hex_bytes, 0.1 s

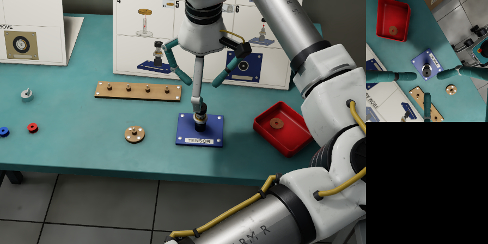R 28 635 564, 0 100 0, -93 0 -36, 46, tips 0 -30 167, 25 14 168, -25 15 167. Base. Camera 1622, -1 78 62, 100 1 0

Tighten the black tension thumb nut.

7FE7F7733800800800BD4800800800800800800800800800800800800
